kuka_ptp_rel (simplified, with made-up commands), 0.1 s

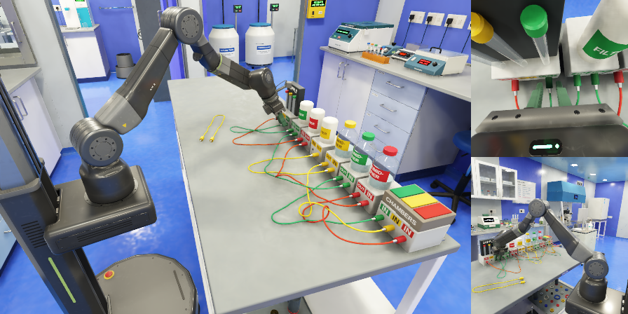R joints -15 56 65 -20 35 40, 783 80 44, 46 -9 -88, -19 -98 0, 26. Torso joints 469. Base. Camera 125 -812 547, 37 77 -53, 90 -44 -2

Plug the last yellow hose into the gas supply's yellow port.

PTP_REL {A1 -1.04, A2 -1.98, A3 2.43, A4 -3.05, A5 1.29, A6 6.98}
